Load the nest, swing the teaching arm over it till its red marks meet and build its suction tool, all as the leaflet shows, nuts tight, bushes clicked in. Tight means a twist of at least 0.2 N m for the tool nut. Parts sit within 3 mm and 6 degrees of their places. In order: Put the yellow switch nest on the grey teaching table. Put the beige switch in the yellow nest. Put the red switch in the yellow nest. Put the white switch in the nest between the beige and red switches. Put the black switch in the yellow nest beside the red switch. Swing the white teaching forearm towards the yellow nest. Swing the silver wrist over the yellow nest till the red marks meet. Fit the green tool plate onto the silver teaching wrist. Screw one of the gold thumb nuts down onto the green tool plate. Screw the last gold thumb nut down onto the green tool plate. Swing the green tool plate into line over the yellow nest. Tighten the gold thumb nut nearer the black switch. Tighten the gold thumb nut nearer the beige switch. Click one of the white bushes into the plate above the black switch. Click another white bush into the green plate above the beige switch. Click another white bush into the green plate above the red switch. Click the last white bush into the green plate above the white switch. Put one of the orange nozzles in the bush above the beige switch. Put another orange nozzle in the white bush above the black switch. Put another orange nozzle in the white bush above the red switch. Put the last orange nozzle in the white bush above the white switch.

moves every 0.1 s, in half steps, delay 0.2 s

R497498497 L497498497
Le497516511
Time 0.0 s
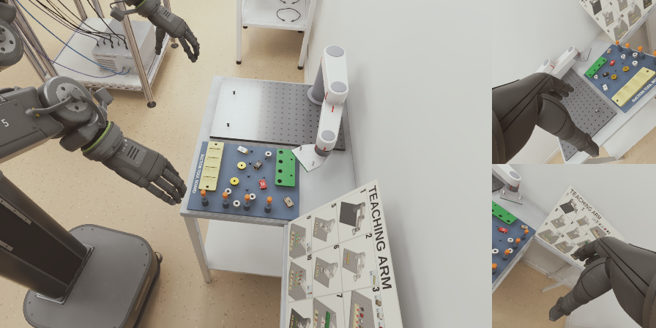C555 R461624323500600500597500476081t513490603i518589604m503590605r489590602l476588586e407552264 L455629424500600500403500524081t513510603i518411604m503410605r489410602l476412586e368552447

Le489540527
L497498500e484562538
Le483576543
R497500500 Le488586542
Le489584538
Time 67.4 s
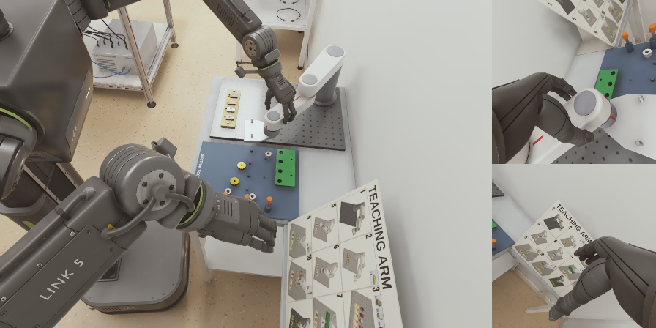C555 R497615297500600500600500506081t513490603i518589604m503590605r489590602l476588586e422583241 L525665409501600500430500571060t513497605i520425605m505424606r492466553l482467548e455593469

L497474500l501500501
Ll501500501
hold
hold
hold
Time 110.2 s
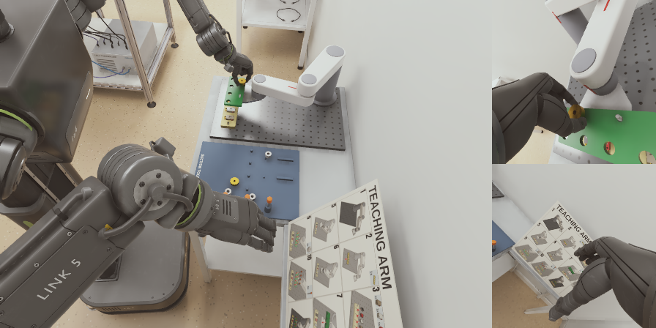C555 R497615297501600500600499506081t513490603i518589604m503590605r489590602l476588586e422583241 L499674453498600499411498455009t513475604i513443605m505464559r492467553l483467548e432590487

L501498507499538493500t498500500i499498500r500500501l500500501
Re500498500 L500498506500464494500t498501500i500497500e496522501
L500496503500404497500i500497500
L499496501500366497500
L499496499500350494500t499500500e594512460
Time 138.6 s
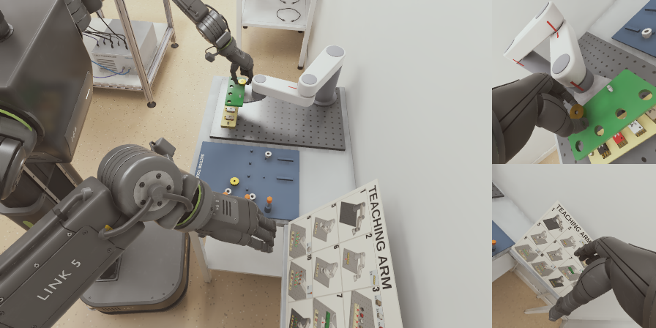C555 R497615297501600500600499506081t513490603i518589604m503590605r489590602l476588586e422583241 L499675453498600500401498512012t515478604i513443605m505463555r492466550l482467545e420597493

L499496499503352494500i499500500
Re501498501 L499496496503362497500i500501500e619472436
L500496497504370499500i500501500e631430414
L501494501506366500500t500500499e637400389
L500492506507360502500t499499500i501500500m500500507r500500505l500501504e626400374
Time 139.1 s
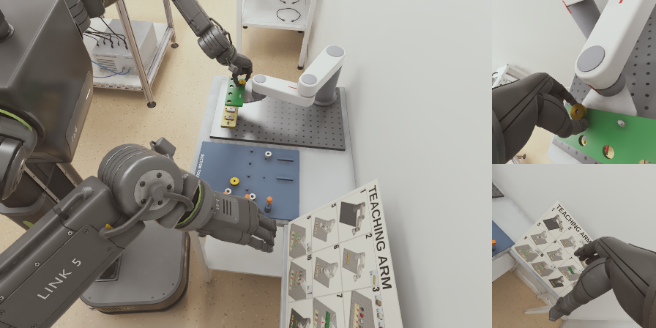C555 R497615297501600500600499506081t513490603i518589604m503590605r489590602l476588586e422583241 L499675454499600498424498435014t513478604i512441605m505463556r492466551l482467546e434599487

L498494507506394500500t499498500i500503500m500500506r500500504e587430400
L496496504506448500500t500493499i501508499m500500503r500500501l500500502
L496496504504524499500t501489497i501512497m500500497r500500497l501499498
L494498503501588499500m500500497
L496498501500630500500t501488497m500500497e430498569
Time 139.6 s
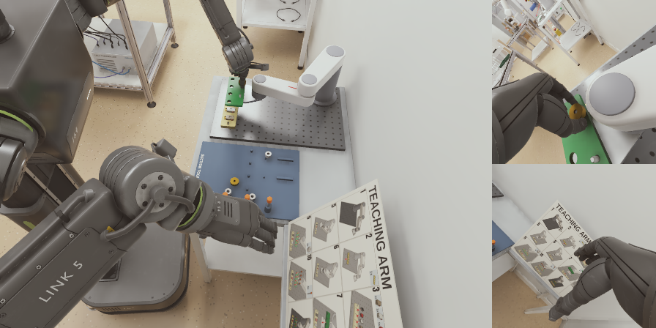C555 R497616297501600500600499506081t513490603i518589604m503590605r489590602l476588586e422583241 L499675453500600499497499400012t513477604i513441605m505464561r492466555l482468549e454584468

L496498498499650501500i501509498m500500497r500500498l500500498e393534602
L497496500499658501500t499488497r500500498e361564616
L497496503499660499500m500500497r500500498l500500498e343586608
L500494506499656496500t500491497i502512497r500500498l500499498e355578583
L501494507500652494500t501492498i502511498l500500499e384558555
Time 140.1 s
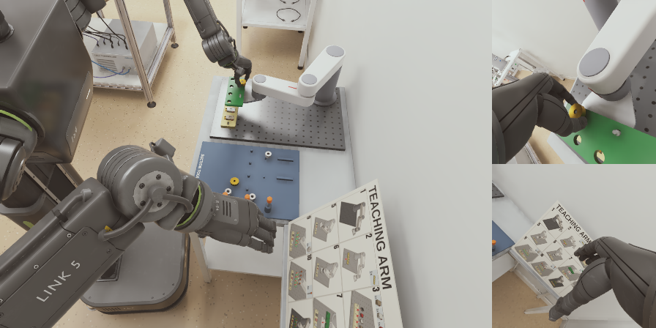C555 R497615297501600500600499506081t513490603i518589604m503590605r489590602l476588586e421583241 L499675453498600499428498430009t513475604i512442605m505464556r492466550l482467546e440586482

L501494507499614493500t501496499i501505499
L500496506500560492500t500499500i500499500m500500501r500500501l500500501
Re501496501 L500498503500486494500t499500500l500500501e490522504
L500496503500420497500t498501500i499497500
L500496500500376497500i500498500
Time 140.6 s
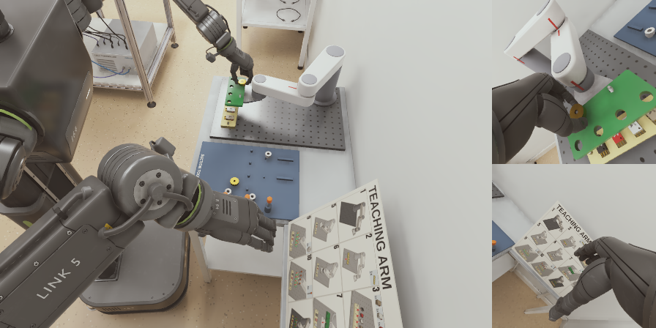C555 R497615297501600500600499506081t513490603i518589604m503590605r489590602l476588586e422583241 L499675454498600500401498512011t514477604i513443605m505464554r492466549l482467544e420596493

L499496499502352496500e586512465
L499496499503352494500i500501500e602506453
Re504502502 L499496496503362497500i500501500e620466435
L500496497504370499500t501499499e631424414
L500494503506364500500t501501500m500500501r500500501l500500501e639396384
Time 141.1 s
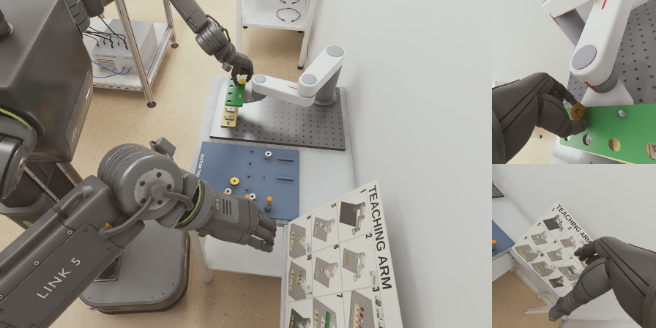C555 R497615297501600500600499506081t513490603i518589604m503590605r489590602l476588586e422583241 L499675454499600499419498441014t512478604i513440605m505464555r492466550l482466545e429600489

L498492507507362502500t501499500m500500507r499500506l500501505e622406378
L497494508506398500500t500497500i500505500r499500505e583436404
L497496506506454500500t501492498i501508498m500500503r500499502l501500501
L497498503503532500500t501489497i501511497m500500497r500500497l501499498
L496498501500594500500m500500497r500500497
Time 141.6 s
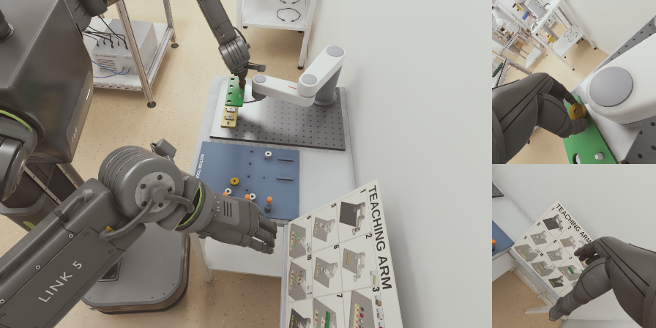C555 R497616297501600500600499506081t513490603i518589604m503590605r489590602l476588586e422583241 L499675453500600499494499400012t513477604i513441605m505464561r491467554l482467549e453585470

L494496500500634500500t502488497m500500497l500500498e426500573
L496498498499652501500t500488497m500500497r500500498l500500498e390534602
L497496500499658499500r500500498e359566615
L500496503499660499500i502510498m500500497r500500498l500499498e348586604
L500494506499656496500e359576579
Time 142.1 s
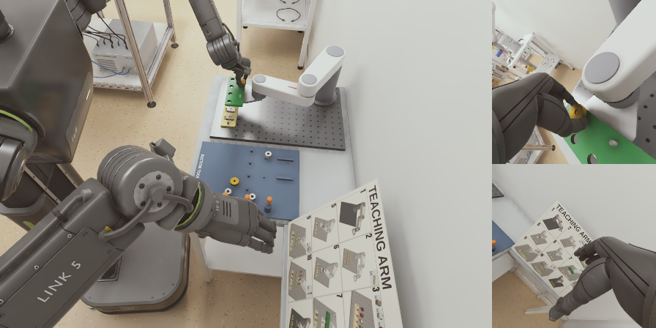C555 R497615297501600500600499506081t513490603i518589604m503590605r489590602l476588586e422584241 L499675453499600499443499418010t514476604i512443605m506464557r492466551l482467546e445584477

L501494507500648494500t501492498i502509498r500500498e393554550
L501494507500608492500t500497499i500504499r500500499
Re501496501 L501496504500554492500t499500500i500499500m500500501r500500501l500501501e463522513
L500498503500480494500t499500500i499498500
L500496503500416497500t499500500
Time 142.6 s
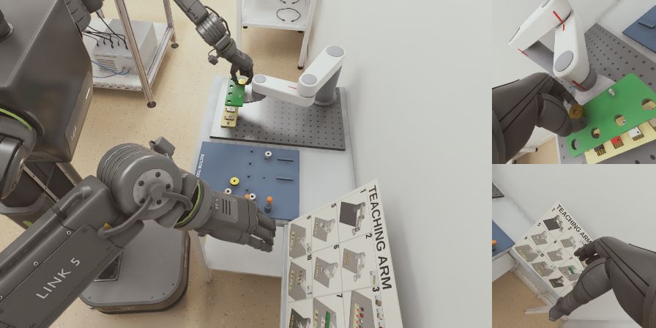C555 R497615297501600500600499506081t513490603i518589604m503590605r489590602l476588586e422583241 L499675453497600500400497505010t514476604i513443605m506464554r492466549l482466544e421596492

L499496501500372497500
L499498499500350497500e587514464
Re501498501 L500496497502352496500t500499499e604502450
Re501498501 L499494496503362497500t500498499i500501500e622462434
L499492499504370499500e631422411
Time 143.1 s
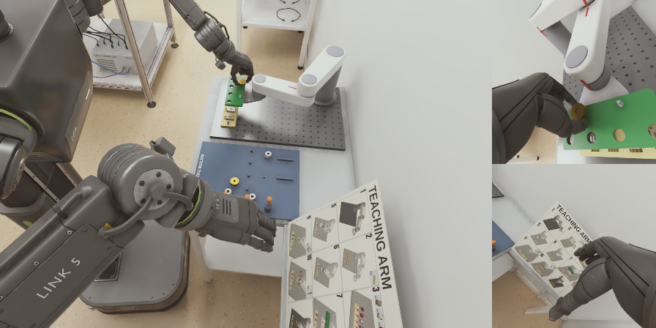C555 R497615297501600500600499506081t513490603i518589604m503590605r489590602l476588586e422583241 L499675454498600499409498458013t513478604i512441605m506464555r492466550l482467546e426600490

L500494503506364500500i500502500e636398384
L497496506507364502500e620408377
L497496506507398502500
L497496506506440500500i500502500
hold
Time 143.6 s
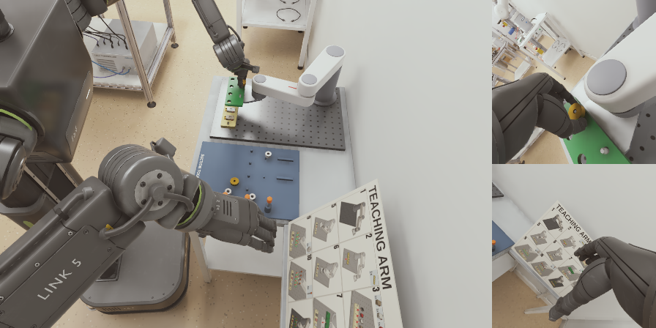C555 R497615297501600500600499505081t513490603i518589604m503590605r489590602l476588586e422583241 L499675453500600498481498402011t512477603i513442605m506464555r492466550l482467546e450587474

Lt501499500i500503499
L499498501
hold
Lt501501501i500499501m500500503r500500502l500500502
L499498501500504500500t501497500i501503500m500500507r500500505l501500504
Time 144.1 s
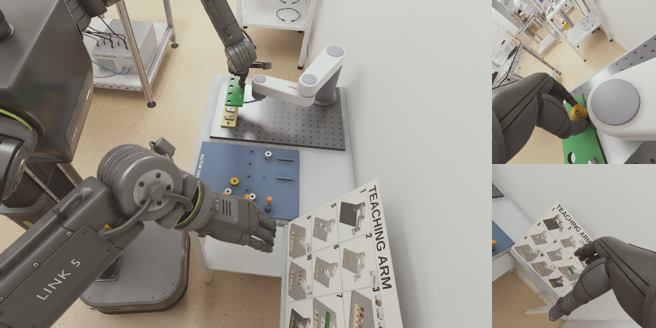C555 R497615297501600500600499506081t513490603i518589604m503590605r489590602l476588586e421583241 L499675454500600500507500400013t512479604i512443605m506464555r492466550l482467546e455584467

L499498501499508499500t500496499m500500504r500499502l501500502
L497498500499536499500t500494499i501505499m500499500r500499499l501500499e488490511
L497498500499578499500m500500498
L496498498500612500500i500505499m500500498
L494498500500632500500t500494499m500500498r500499498l500499499e425504572
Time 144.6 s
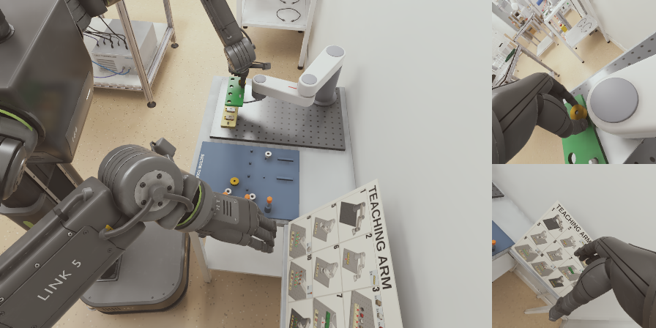C555 R497615297501600500600499506081t513490603i518589604m503590605r489590602l476588586e421583241 L499675454500600500501500400012t513478604i513443605m506464560r492466553l482467548e455584468

L494498500500640500500t499493498i501505499m500500498l500499499e394536595
L496498501499642499500t499492498i501507498m500500498r500500498l500500498e370564604
L497498503500642497500t499492498i502509498m500500498r500500498l500500498e362578596
Re504498502 L498498504500642497500t499492498i501510498e367574575
L500496506500612494500t500496499i501505499e398556550
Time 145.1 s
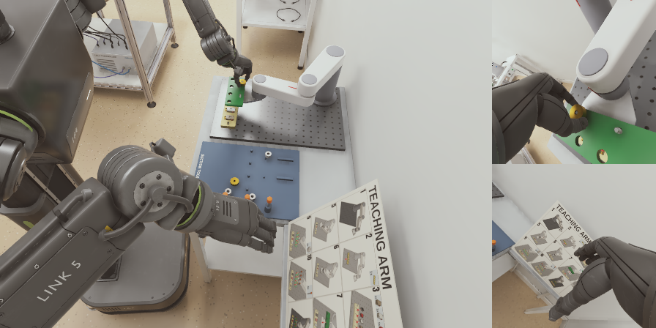C555 R497615297501600500600499506081t513490603i518589604m503590605r489590602l476588586e421583241 L499675453499600499425498434010t514476604i513443605m506464556r492465550l482466545e439586482

L500496506502564493500t501500500i500499500m500500501r500500501l500500501
L498498504500498494500t500501500i500498500e481528509
L497498503500436497500t499501500i500497500
L497498500499392499500
L499498499500370500500i500499500e589508460
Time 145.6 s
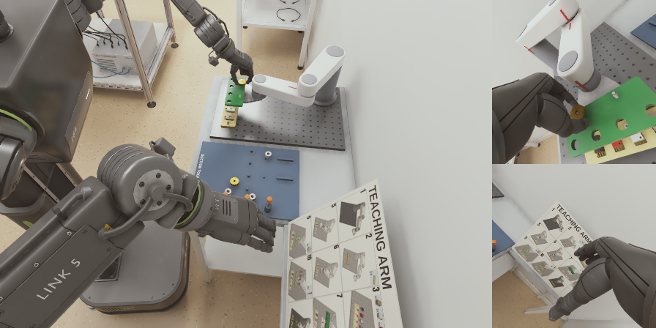C555 R497615297501600500600499506081t513490603i518589604m503590605r489590602l476588586e422583241 L499675454500600500400500491012t515478604i513443605m506464556r492465549l482466545e422597492

Re500494500 L499498496501360499500i500501500e613488442
L497498494503358500500i500501500e637442411
L500496497503358500500t501500500l500500501e640414392
L498492504506356500500t499500500i500499500m500500504r500501504l500501503e627408379
L498494507506386500500t499499500i500501500m499500506r500501506l500501505e593432398
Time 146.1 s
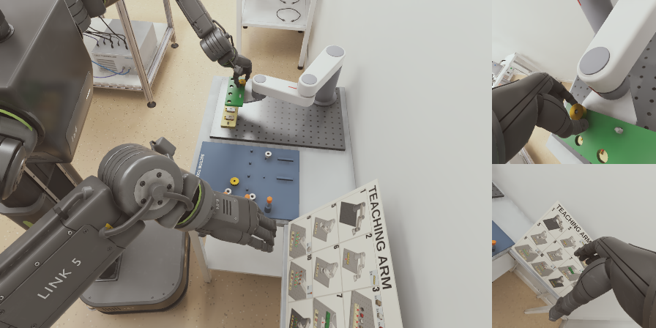C555 R497615297501600500600499506081t513490603i518589604m503590605r489590602l476588586e422583241 L499675453499600497440498420014t513479604i513441605m506464556r492465550l482466545e438596484

L497496506506434500500t499494499i500506499m500500504r500500504l501501503
L497496503504502499500t500489498i501510498m500500499r500499499l501500499
L496496501503564500500t501489497i501511497r500500497e484474510
L496498501500608500500t501489497i501510498m500500497e454482544
L496498501500630500500t500489497m500500497r499500498l500500498e423506576
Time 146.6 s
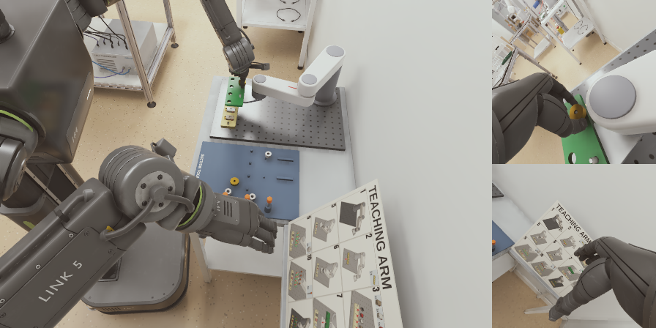C555 R497615297501600500600499506081t513490603i518589604m503590605r489590602l476588586e422583241 L499675453500600499501499400011t513477604i513442605m505464561r492466555l482467549e454584468

L496498498500638500500t500488497r500500498e393540599
L496498501500642500500m500500497r500500498l500500498e367566607
L497498503499642499500r500500498e358576597
L500496506500642497500t500491497e369572575
L500496506500612494500t500496499i501505499e400556549
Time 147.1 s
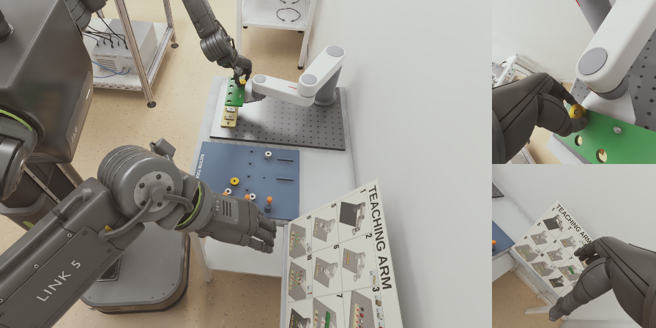C555 R497615297501600500600499506081t513490603i518589604m503590605r489590602l476588586e421583241 L499675453499600499425498434009t513475604i512443605m506464556r492466550l482467546e439586482

L500496506502564493500t501500500i501500500m500500501r500500501l500500501
Re501498501 L501498504500498494500t500501500i500499500e481528507
L500498503500436497500t499501500i500498500
L497498500499392499500i500497500
L497498500499368499500i500499500e589508460
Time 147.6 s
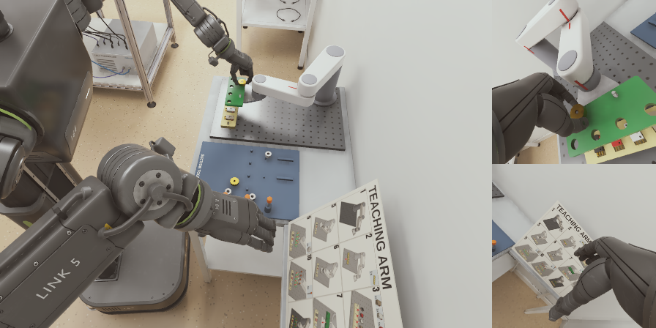C555 R497615297501600500600499506081t513490603i518589604m503590605r489590602l476588586e422583241 L499675454500600500400500491012t515478604i513443605m506464555r492466550l482467545e422597492

Re501498501 L499498496501360499500e610488442
L499498493503358500500e635442413
L499496499503358500500e640414392
Re503502500 L498492504506356500500t499500500i500500501m500500503r500500502l500500501e629406377
L497494508506386500500i499500500m500500507r500500505l500500504e593430398
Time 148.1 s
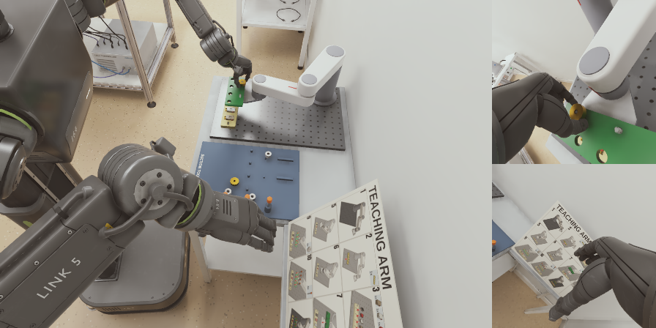C555 R497615297501600500600499506081t513490603i518589604m503590605r489590602l476588586e422583241 L499675453500600497440498420014t513478604i513440605m506464556r492466550l482467546e438596484

L496496507506434500500t500495499i500504499m500500505r500500504e552462436
L496498504503502500500t501489498i501510498m500499501r500499500l501500501e513478479
L497498503503564500500t501487497i502512497m500500497r500500498l501500498e484474510
L496498501500608500500e454486544
L497498500500630500500t500487497m500500497r500500498l501500498e425506575
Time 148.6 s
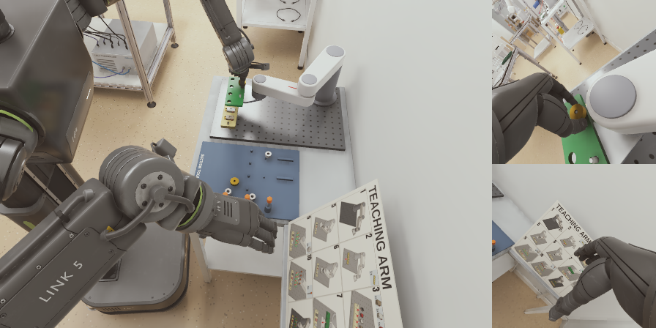C555 R497615297501600500600499506081t513490603i518589604m503590605r489590602l476588586e422583241 L499675453500600500499500400011t513477604i513443605m506464561r492466554l482467549e454584468

L497498500500638500500m500500497r500500498l500500498e393540599
L497498503500642500500i501509498r500500498e367566607
L498498504500642497500m500500497r500500498l500500498e356578598
L500496506500642497500t501490497e369572575
L501496507500612494500t501495499i501505499m500500499e400554549
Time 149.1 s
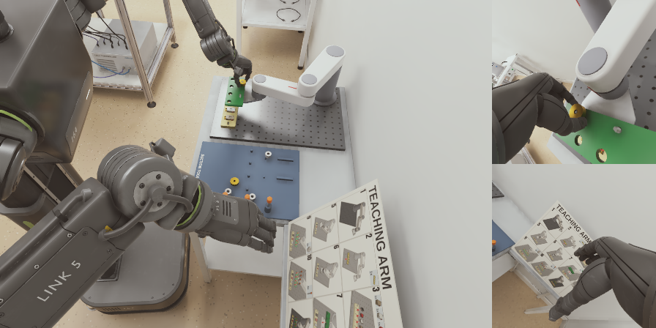C555 R497615297501600500600499506081t513490603i518589604m503590605r489590602l476588586e422584241 L499675453498600499425498434009t513475604i513443605m506464556r492466551l482467546e439586482

L501496507502564493500t501500500i501500500m500500502r500500501l500500501
Re500500500 L501498504500498494500t499501500i500499500m500500502e481528507
L499498501500436497500t498501500i500498500
L497498500499392499500i500498500
L496498498500370497500i500499500e589508460
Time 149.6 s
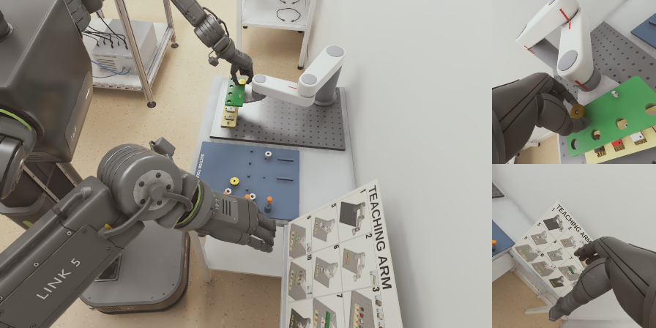C555 R497615297501600500600499506081t513490603i518589604m503590605r489590602l476588586e422583241 L499675454499600500400499492012t515477605i513443605m506464555r492466550l482467545e422597492

Re500498500 L499498496501360499500t500499499i500501500e610488442
L500496494501358499500e635442413
L500494497503358500500e641412387
L498496504506356500500e629408377
L497496508507382502500i499503500e593434398
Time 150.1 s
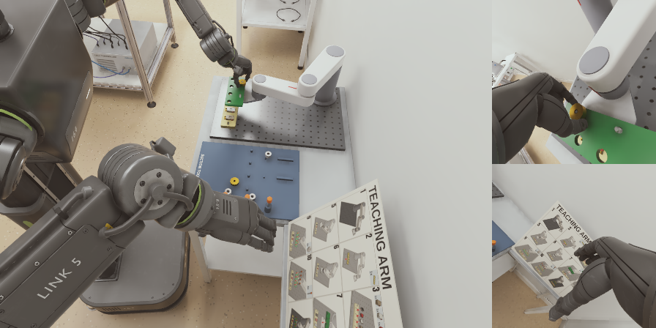C555 R497615297501600500600499506081t513490603i518589604m503590605r489590602l476588586e422583241 L499675453500600497440498420013t512478604i513441605m506464556r492466550l482467546e438596484

L496496507506424500500e555464433
hold
Li500502499
hold
hold
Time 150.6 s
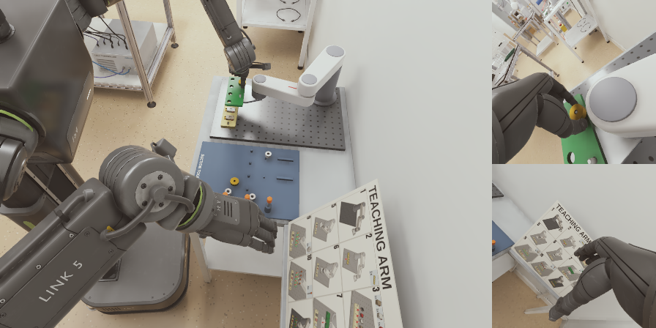C555 R497615297501600500600499506081t513490603i518589604m503590605r489590602l476588586e422583241 L499675453500600500506500400013t513478604i513442605m506464556r492466551l482467546e455584468

L497498500500506500500i500501500m499500506r499500505l500500504
L497498500500516500500t501494499i501505499m500500505r499500504l500500503
L497498500500550500500t501490498i502509498m500500501r500499500l500499501
L497498500500584500500t501489498i502510498m500500497r500500498l501500498e470482529
L497498500499610501500i501510498l501500498e451486547
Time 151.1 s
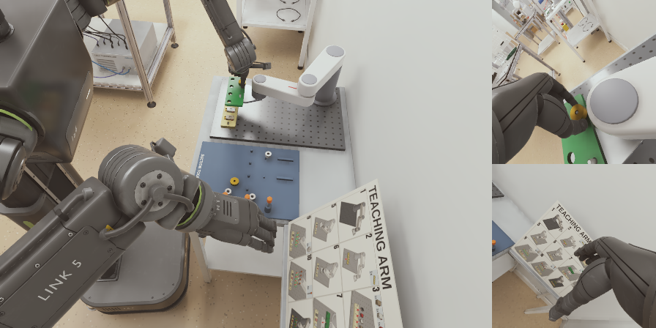C555 R497615297501600500600499506081t513490603i518589604m503590605r489590602l476588586e422583241 L499675454500600500506500400012t513478604i513443605m505464559r492466553l482467548e455584467

L497498500499622501500m500500497r500500498l501500498e423516576
L497500500499626501500t500489497m500500497r500500498l500500498e396548597
L496500501499620499500t500492498i501508498m500500498e385566596
L497498503500582497500t500498499i501503499m500500501r500500501l500500501e411558569
L498498504502532496500t500501500i501500500e451546536
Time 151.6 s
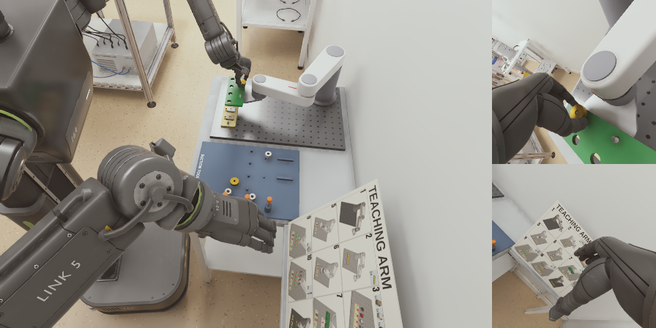C555 R497615297501600500600499506081t513490603i518589604m503590605r489590602l476588586e422583241 L499675453498600500439499421010t514476604i513444605m505464556r492466551l483467546e444584478

L499500501500470497500t499502500i501499500e498542504
L499500499501422499500t498502500i500498500m500500501
L497500497500392500500t499501500e579500447
L496498496500380500500i500499500e605456416
L497498497503374500500i500501500e611432397
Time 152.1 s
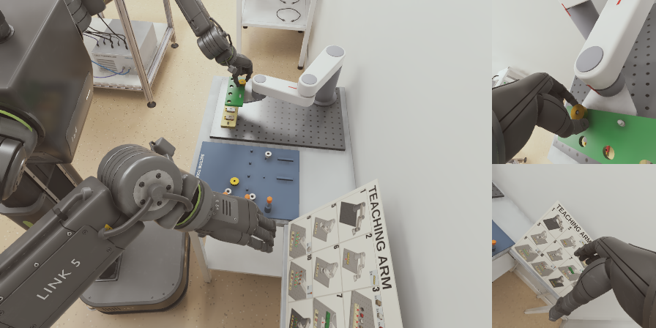C555 R497615297501600500600499506081t513490603i518589604m503590605r489590602l476588586e422584241 L499675454500600500423500437013t514479604i513443605m505464557r492466552l482467547e436594486

L499496501503378500500t500501500i500501500m500500501r500500501e597436396
L498496504504408499500
hold
hold
hold
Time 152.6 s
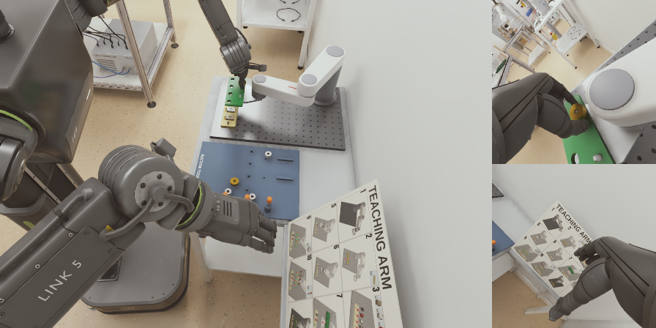C555 R497615297501600500600499506081t513490603i518589604m503590605r489590602l476588586e422583241 L499675453500600499498499400015t514480604i513442605m505464558r492466552l482467547e454585469

Lm500500502r500500501l500500501
Lt499501500i499499500m500500503r500500502
L497490500t499505500i499495500l500501502e502492496
R499500501499500501500 L497476500499500501500m500500502r500500502l500500501e500474492
L497468491499504501500l500500501
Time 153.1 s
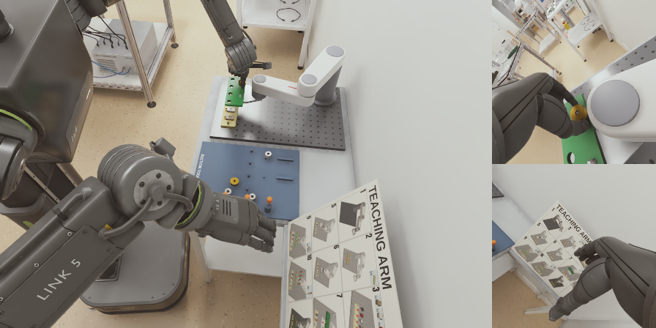C555 R497615297501600500600499506081t513490603i518589604m503590605r489590602l476588586e422583241 L499675454500600500508500400015t513480604i513442605m505464560r492466553l482467548e455584467

L496474473499512501500m500499501l500500501
L496482446500524500500
L495486416500536500500e524472455
L494484390500548500500e534462432
L492482367500560500500e537460420
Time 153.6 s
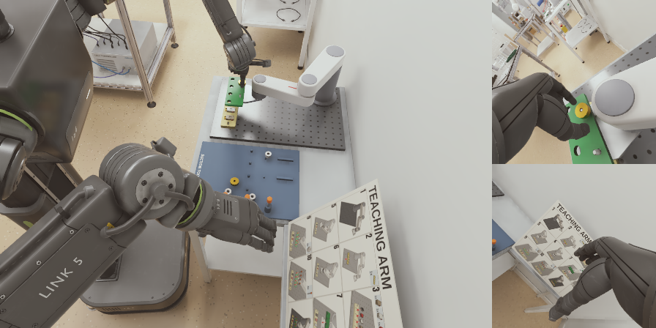C555 R497615297500600500600500506081t513490603i518589604m503590605r489590602l476588586e422583241 L499671450500600500502500400022t512485604i512437605m505463562r492466555l482467549e456580466

L489482350500568500500e537470417
R497498500 L487486341499572501500e536482416
L488504343499570501500e539498410
L488530348497568500500e542520405
L489558353497566500500e543548406
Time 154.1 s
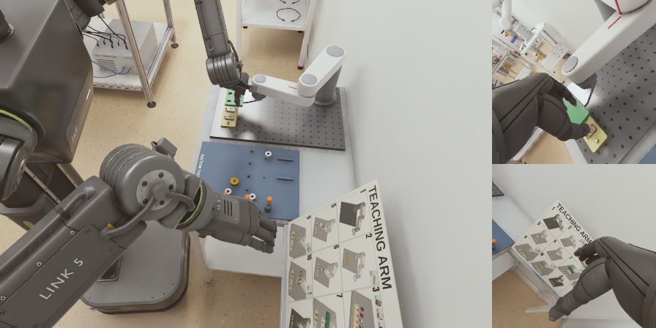C555 R497615297500600500600500506081t513490603i518589604m503590605r489590602l476588586e422583241 L498667424500600501462501407022t512485604i512437605m505463562r492466555l482467550e463573451

L489576358497564500500e540566409
L489584361497562500500
L489586367497560500500
L490582377497556500500e520592434
L490570394499550499500e512594452
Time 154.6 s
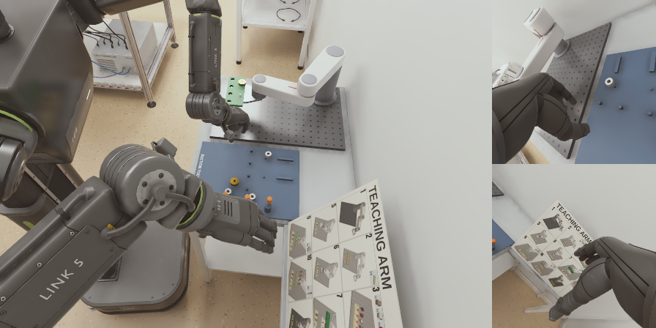C555 R497615297500600500600500506081t513490603i518589604m503590605r489590602l476588586e422583241 L496678394499600501425500434022t512485604i512437605m505463562r492466555l482467550e471582431

L492556416497538497500
L494540442497528497500
L497526465
L498514483499510499500
hold
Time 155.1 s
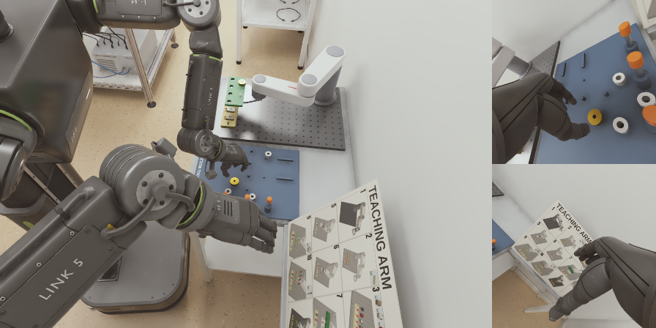C555 R497615297500600500600500506081t513490603i518589604m503590605r489590602l476588586e422582241 L495692373499600501408500461022t512485604i512437605m505463562r492466555l482467550e474597420

hold
hold
hold
hold
L497510503
L497520503500502500500e498528507
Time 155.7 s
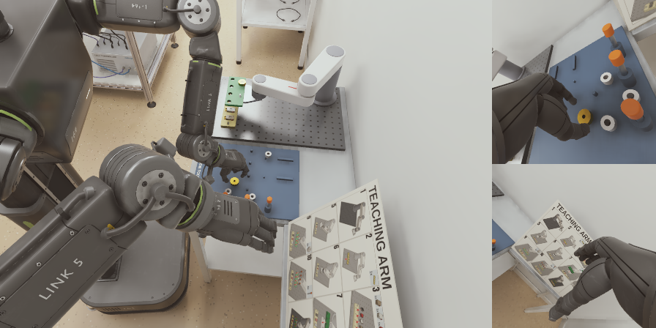C555 R497615297500600500600500506081t513490603i518589604m503590605r489590602l476588586e422582241 L495693371500600500406500465022t512485604i512437605m505463562r492466555l482467550e474599419

L497528503e498534510
L497528503t500497500i500502500e497540511
L497520503t500491500i500508500
L499510501499496499500t500498500i500503500
Lt500494499i501506499m500500499r500500499
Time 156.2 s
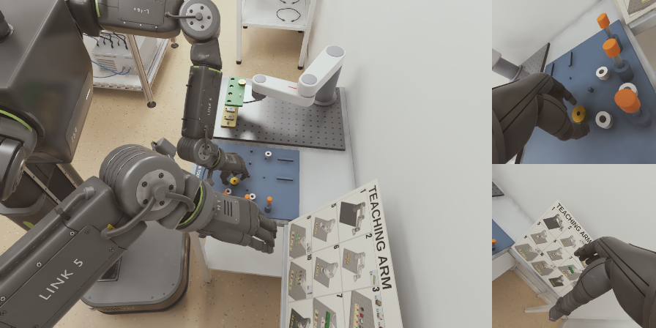C555 R497615297500600500600500506081t513490603i518589604m503590605r489590602l476588586e422582241 L495698371499600500406500466021t513484604i512438605m505463562r492466555l482467550e473604420

L499500501t500497500i500503500m500500501r499500500
Lr500500501
Lt500501500i500499500r500500501
Lt500496499i501504499m500500499r500500499
Lt501491498i502508498m500500497r500500497l501500498
L499494501t501489498i501510498
L499482501t501489497i501510497m500500497r500500497
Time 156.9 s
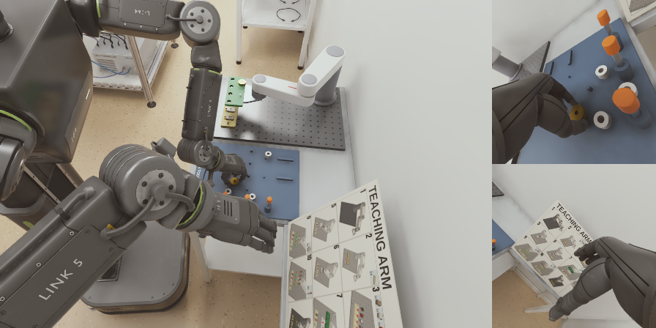C555 R497615297500600500600500506081t513490603i518589604m503590605r489590602l476588586e422582241 L495699371500600500407500464013t513479604i513443605m506463562r492466556l482467550e473606420

L498472510500496500500t501489497i501511497m500500497l501500498
L499470528500488500500r500500498
L500466552500478500500m500500497r500500498l500500498e501472535
L502460578500466500500r500500498l500500498e497470552
Re501506499 L503452602500456500500e494460569
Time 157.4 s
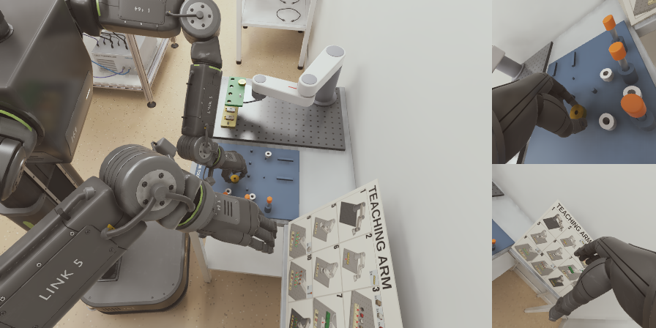C555 R497615297500600500600500506081t513490603i518589604m503590605r489590602l476588586e422582241 L495695372500600500407500462010t513477604i513444605m506463558r492466552l483467547e473604422

L505442625501444501500m500500498r500500498l500499498e490434570
L507436640501438501500e484410565
L508430647501432501500e477404566
L506430652501432501500m500499498r500499499l500499499e470404562
L506428652500430500500e461416573
